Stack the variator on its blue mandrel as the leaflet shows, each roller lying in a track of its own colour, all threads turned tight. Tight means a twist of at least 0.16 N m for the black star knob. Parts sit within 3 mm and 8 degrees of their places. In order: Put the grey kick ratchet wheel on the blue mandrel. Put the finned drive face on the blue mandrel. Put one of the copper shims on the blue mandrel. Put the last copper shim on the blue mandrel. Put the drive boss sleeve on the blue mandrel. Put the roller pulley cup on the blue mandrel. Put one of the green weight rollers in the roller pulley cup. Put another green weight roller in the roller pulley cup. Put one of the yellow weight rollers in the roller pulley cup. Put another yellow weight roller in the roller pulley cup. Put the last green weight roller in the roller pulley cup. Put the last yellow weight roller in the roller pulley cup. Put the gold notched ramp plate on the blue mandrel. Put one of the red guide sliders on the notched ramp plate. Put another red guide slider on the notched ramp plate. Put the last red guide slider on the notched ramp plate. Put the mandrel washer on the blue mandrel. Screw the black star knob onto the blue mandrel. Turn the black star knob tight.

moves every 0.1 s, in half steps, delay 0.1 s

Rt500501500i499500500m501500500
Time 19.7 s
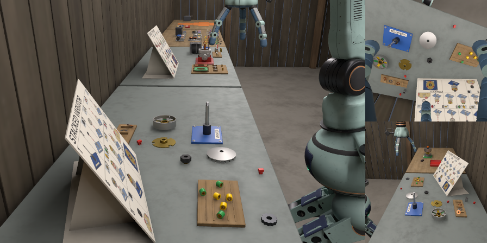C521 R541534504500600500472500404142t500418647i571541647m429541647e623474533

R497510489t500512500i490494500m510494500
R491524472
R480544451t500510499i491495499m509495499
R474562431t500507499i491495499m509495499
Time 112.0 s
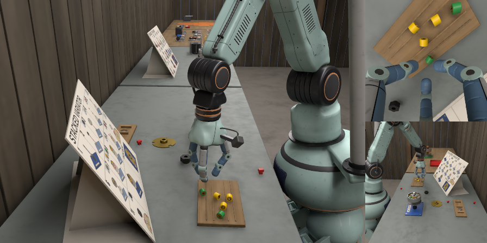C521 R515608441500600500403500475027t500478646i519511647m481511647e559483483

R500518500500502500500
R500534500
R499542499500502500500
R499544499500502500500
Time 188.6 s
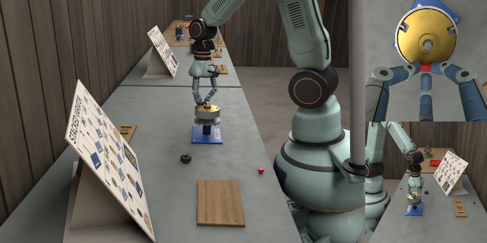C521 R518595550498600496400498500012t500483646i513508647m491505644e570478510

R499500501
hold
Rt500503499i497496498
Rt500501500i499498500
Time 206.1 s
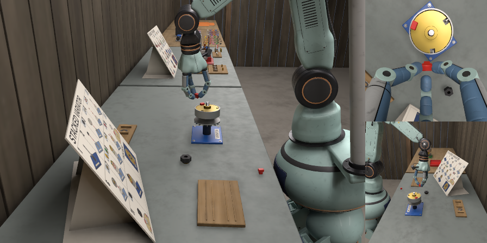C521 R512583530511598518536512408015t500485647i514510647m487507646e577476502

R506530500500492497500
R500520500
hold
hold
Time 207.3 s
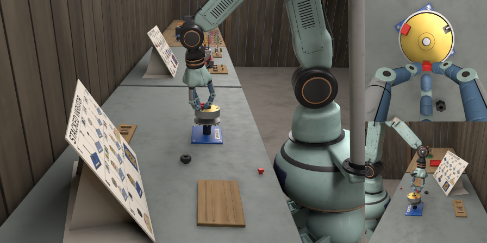C521 R516593530513597519545511411012t500485647i514510647m490506644e573477503

R501500501500498500500
R501502501500496500500
R500504500
R500506500
R499506499499500501500
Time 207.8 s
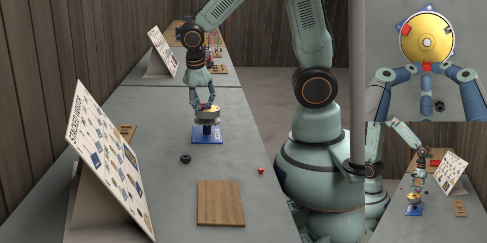C521 R516594531513597519546512412012t500485647i514510647m490506644e573477503

R499504499494500503500
R501502501487500507500
R504502504482500510500
R504502507479500513500
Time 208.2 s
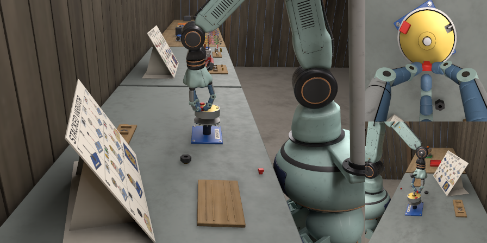C521 R516595530510598515546509412012t500485647i514510647m490506644e573477503

R503500506482500513500
R502500504489500509500
hold
R500500500
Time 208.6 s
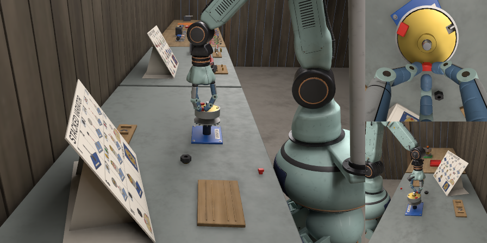C521 R516595531501600502546501411012t500485647i514510647m490506644e576476503

hold
Rt500504499i496495498
Rt500501499i499498499
Rt500499500i501501500m499501500
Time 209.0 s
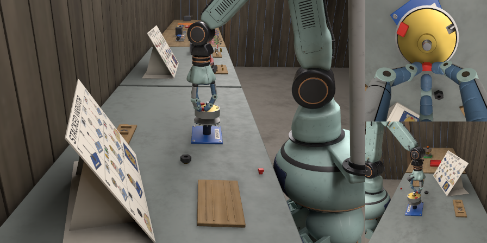C521 R516595531501600502546501411013t500485647i514510647m490506644e576476503

Rt500497500i503502500m497502500
Rt500495500i504502500m495503500
Rm498501500
Ri502500500m497501502
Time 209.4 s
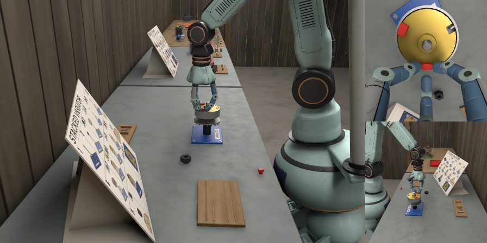C521 R516595531501600502546501411019t500482647i516512647m488508644e576476503

Rm497501502
Ri500499500m497502502
Rm497502501
hold
Ri500499499
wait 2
R500480500t500497499i502501500m497501500
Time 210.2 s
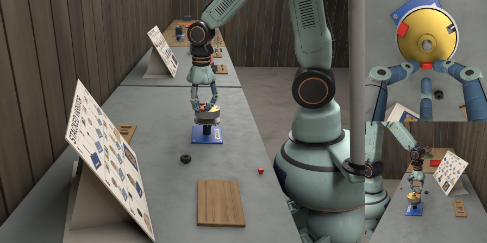C521 R516595531501600502546501411025t500480647i518510646m482510646e576476503

R500458500
R503444497m498501500
R505440489t500499500
R513462469
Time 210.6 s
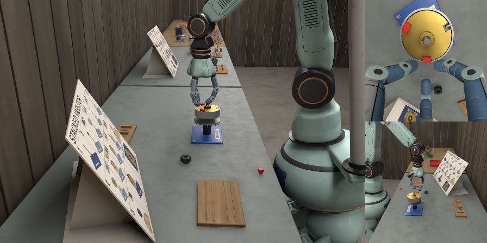C521 R517587531501600502546502411030t500477646i520511646m480511646e581475501

R521492449
R530512434
R531522430
R526522441
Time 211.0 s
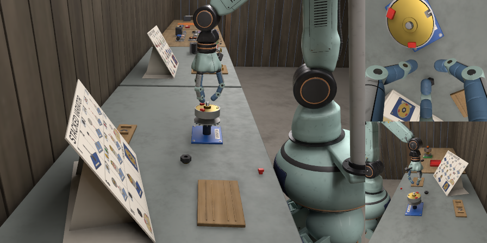C521 R521584521501600503546502411030t500477646i520511646m480511646e590473499

R517516461
R509508481
R503502494
hold
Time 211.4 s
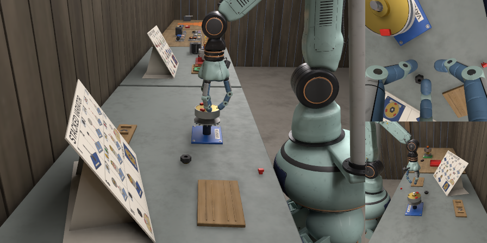C521 R525587512501600503546502411030t500477646i520511646m480511646e594473500

hold
B499499500
B497494500
B494487500
B491480500
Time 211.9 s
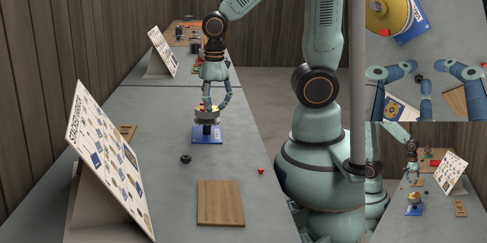C521 R526587513501600502546501411030t500477646i520511646m480511646e595473502

B488475499
B485471499
B484468499
B483467500
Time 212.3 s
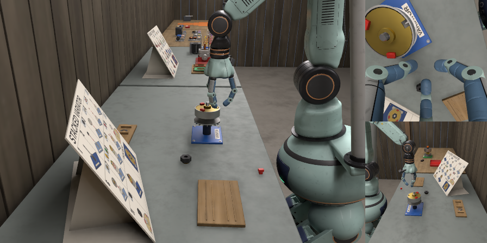C521 R531587523501600502545501411030t500477646i520511646m480511646e600473511

B483467500
B484468499
B485470499
B488474499
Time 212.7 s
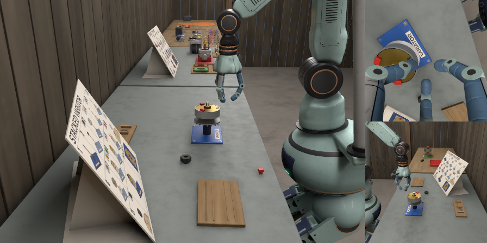C521 R539587537501600502545501411030t500477646i520511646m480511646e608473525

B490480500
B493486500
B496492500
hold
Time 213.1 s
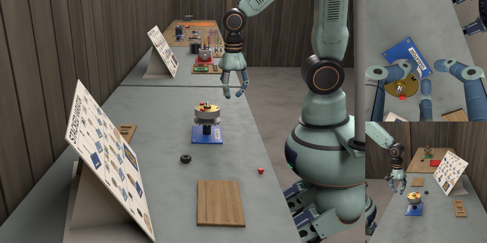C521 R544587546501600502545501411030t500477646i520511646m480511646e613473534

hold
hold
hold
hold
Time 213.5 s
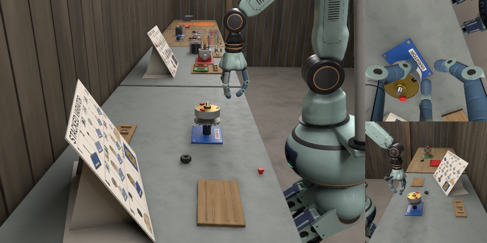C521 R544587547501600502545501411030t500477646i520511646m480511646e613473535

R504504479500510500500
R505508455500522500500
R507510435501536501500
R508512422500552503500
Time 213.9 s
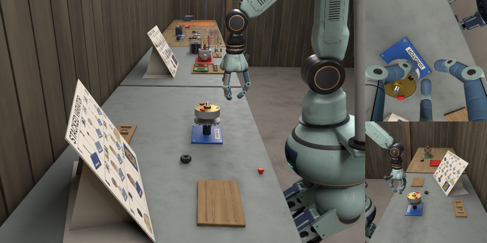C521 R545588542501600502538501407030t500477646i520511646m480511646e613473536

R509512418499564501500
R511512422499572501500
R510510429499574501500
R510510432497574503500
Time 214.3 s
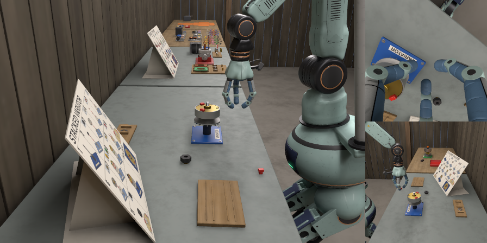C521 R547591523501600503486503401030t500477646i520511646m480511646e611473539

R510510432497576503500
R513510435499576501500
R513508435499576501500
R513508435497578500500
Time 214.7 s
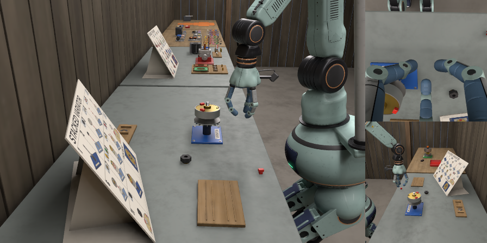C521 R549593510500600502441502420030t500477646i520511646m480511646e608474539

R514510436497578500500
R514512436499576501500
R514514433499576501500
R514514430497574500500
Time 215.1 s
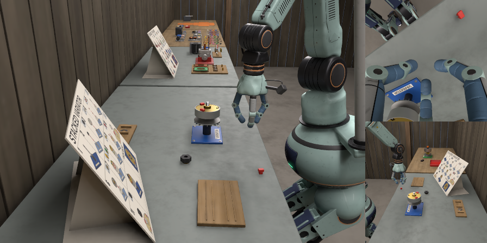C521 R552595496500600502406501465030t500477646i520511646m480511646e602475537

R515520429497572500500
R515526429499568501500
R514538439499558501500
R512550453497546500500
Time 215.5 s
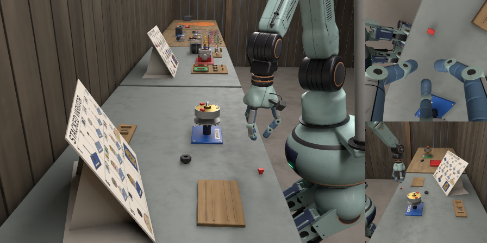C521 R555599481500600501402500519030t500477646i520511646m480511646e594476529

R505548474497528500500
R501538490497514500500
R501520499
hold
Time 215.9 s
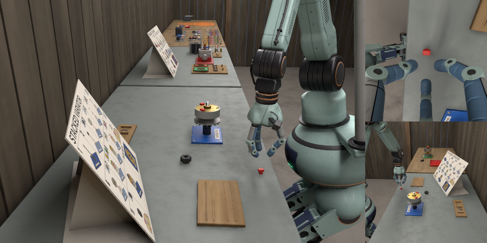C521 R557609474500600500409500541030t500477646i520511646m480511646e587480520

hold
hold
R497518500500502500500
R497536500
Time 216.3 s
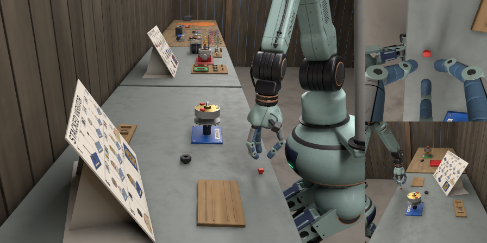C521 R557610474500600500409500542030t500477646i520511646m480511646e587480520

R499542499
R500540500501502501500
R500532500
R500522500500500500500
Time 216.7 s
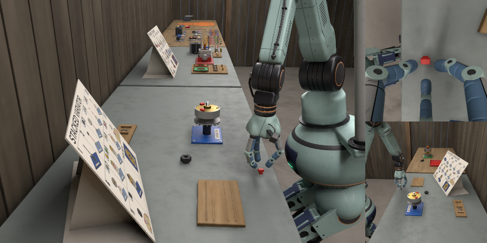C521 R556618474500600500410500543030t500477646i520511646m480511646e582483514

R500510500
R500502500
hold
hold
Rt500511500i491495500m509495500
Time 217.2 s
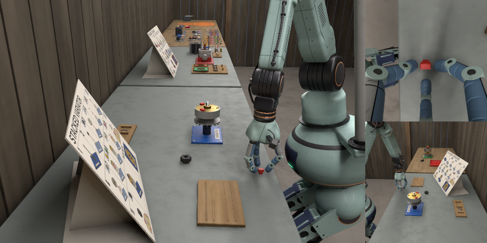C521 R557621474500600500410500543030t500477646i520511646m480511646e580484512

Rt500501499i498499499m502499499
Rt500503500i497498500m503498500
Rt500504500i496497500m504498500
Rt500504501i497498501m503498501
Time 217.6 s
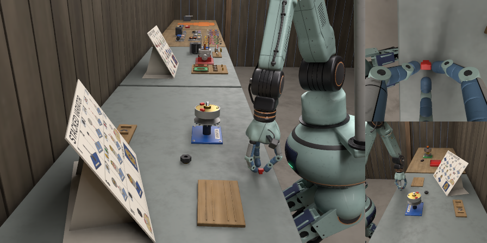C521 R557621474500600500410500543022t500480646i516509646m484509646e580484512

Ri498499500m504498500
Rt500501499i498498498m502499499
Rm501500499
hold
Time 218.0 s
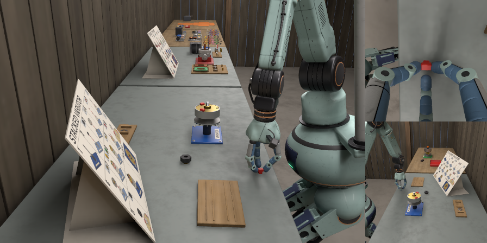C521 R557621474500600500410500543016t500483647i514509647m488507647e580484512

hold
hold
R500484500
R499466501500502500500
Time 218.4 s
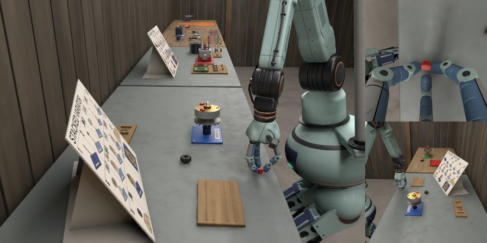C521 R557621474500600500410500543016t500483647i514509646m488507646e580484512

R497450509500508500500
R495442520499518501500
R487438543500532503500
R480440564500544506500
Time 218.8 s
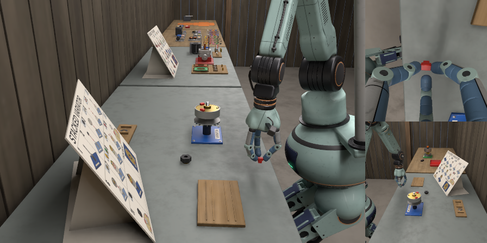C521 R556611476499600500413500549016t500483647i514509646m488507646e586480520

R478448573500552506500
R476456574500556506500
R475462573497558506500
R476466574497562506500
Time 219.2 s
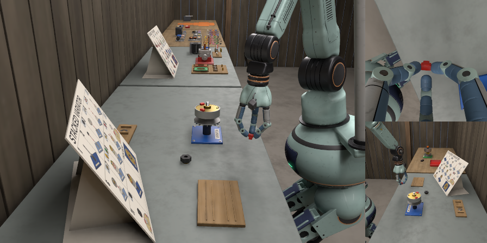C521 R550598493495600500442497581016t500483647i514509646m488507646e601475536

R478466573497562506500
R476466571497562506500
R476468571497562506500
R476468574496562507500
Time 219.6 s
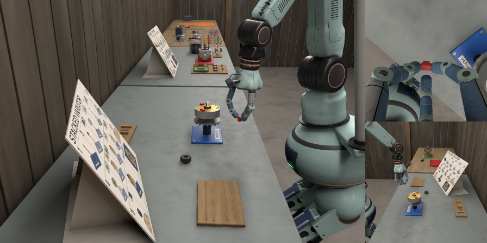C521 R546592507491600499479499598016t500483647i514509646m488507646e609474541

R475468576496560507500
R475470578494558506500
R474474580494552506500
R472480578494546506500
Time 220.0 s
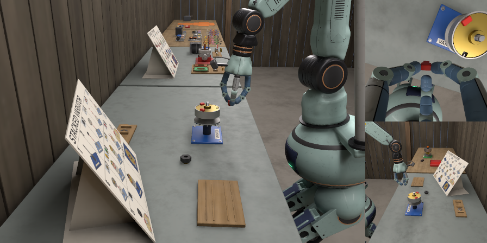C521 R541585523486599500525504597016t500483647i514509646m488507646e619473540

R476498568496536504500
R483518553499524504500
R491530530500514503500
R496532510501508501500
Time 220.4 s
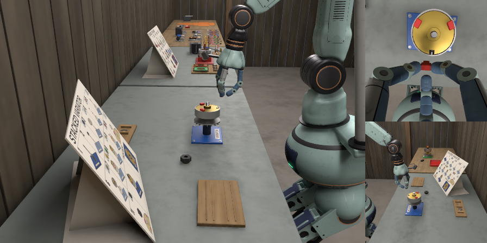C521 R536584538483599500550509586016t500483647i514509646m488507646e619473536

R499522501
hold
R500500500500500500500
hold
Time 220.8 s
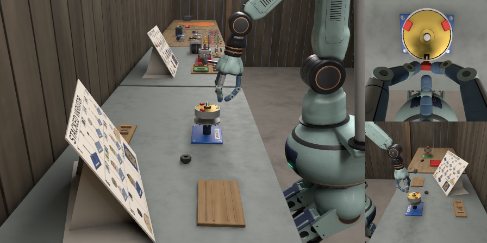C521 R536589539482598501553509584016t500483647i514509646m488507646e615473536

R499502501t500503499i498497499m501499499
R494510503497496500500t500504498i497496498m502498498
R493520504497490500500t500505498
R494522503i497495498m502499499
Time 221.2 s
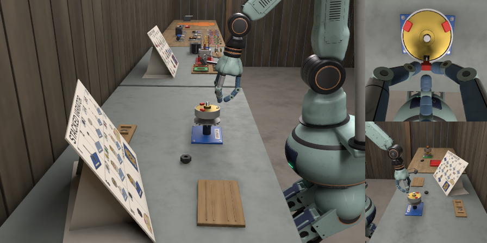C521 R535590540483598499551510585014t500484646i514509646m489506645e614473536

R497520500499496501500
R500512500
hold
hold
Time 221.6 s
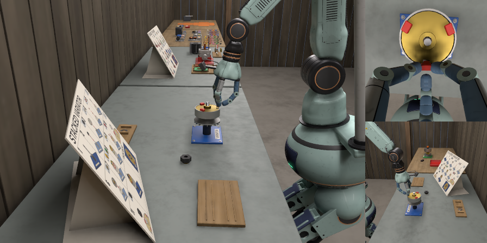C521 R534593540482598498549511587013t500484646i514508646m490506644e610473536

hold
R499500499501504499500
R499502499501508499500
R499504499
R500506500
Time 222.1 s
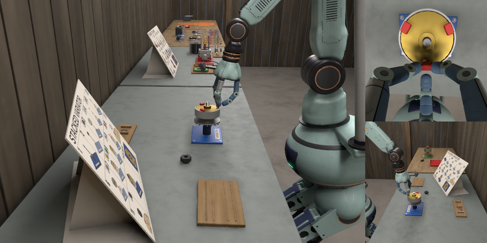C521 R534594540483598499551510585013t500484646i514508646m490506644e609473536

R503504500
R501502499500500497500
R499502499500500489500
R496504502500500483500
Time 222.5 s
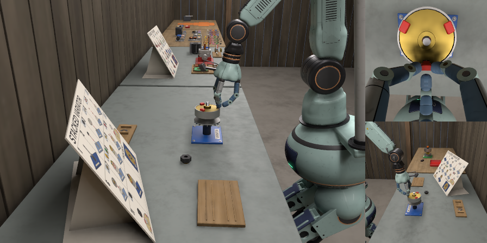C521 R534594540483599499552509585013t500484646i514508646m490506644e608474536

R493504502500500483500
R494502500500500483500
R497500500500500489500
hold
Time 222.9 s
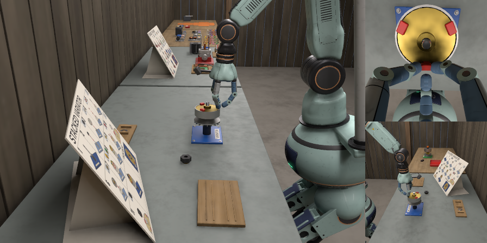C521 R534595540496600499553503585013t500484646i514508646m490506644e601475536

hold
hold
hold
hold
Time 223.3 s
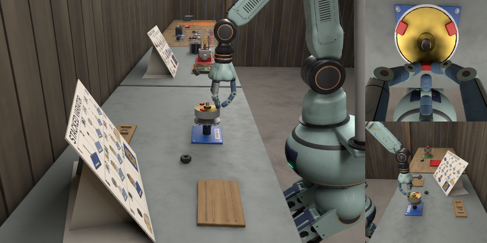C521 R534595540498600499553502585013t500484646i514508646m490506644e600475536

Rt500502499i498497499
Rt500501500i499499500
Rt500499500i501501500m499501500
Rt500497500i503502500m497502500
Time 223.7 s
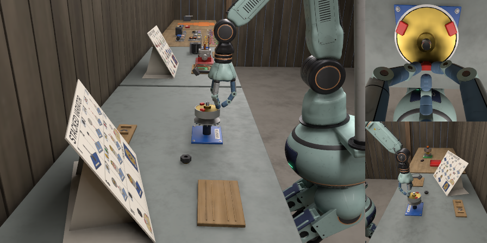C521 R534595540498600499553502585013t500484646i514509647m490506644e600475536

hold
Rt500498500
Ri501500500m496502501
Rt500499500m496502502
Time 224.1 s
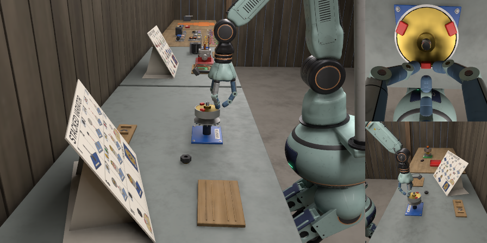C521 R534595540498600499553502585019t500481646i517511647m488507644e600475536

Ri501500500m496502502
Rt500499500
Rm498501501
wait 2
R500482500
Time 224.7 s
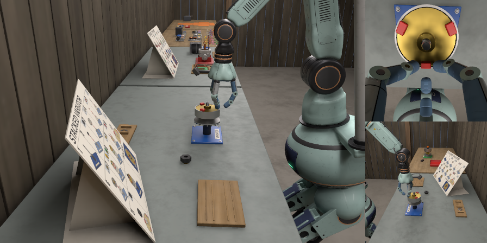C521 R534595540498600499553502585025t500479646i518511647m483510646e600475536

R500464500
R500462500
R500470500
R500484500
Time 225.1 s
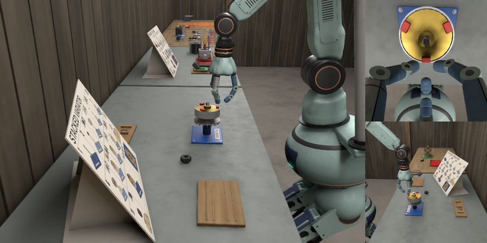C521 R534589540498600499553502585025t500479646i518511647m483510646e604474536

R500496500
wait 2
Rm499501500
Rt500491503i508504503m492505503
Rt500475506i525514506m475515506
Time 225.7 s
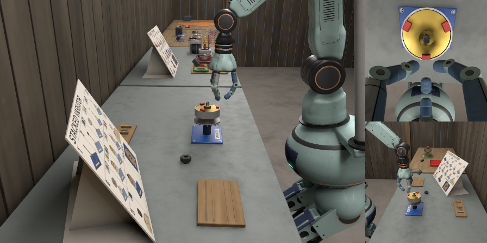C521 R534587540498600499553502585025t500479646i518511647m483510647e606474536

Rt500456504i541523503m459523503
Rt500450497i543525497m456525497
Rt500467495i530517494
Rt500481495
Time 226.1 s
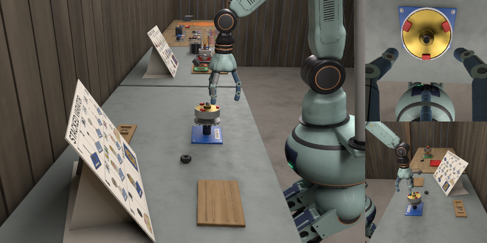C521 R534587540498600499553502585113t500435652i556532652m444532652e606474536

hold
Rm498501499
R497500500t500506499i496498499m504498499
R477498503500496500500t500513500i490495500m510495500
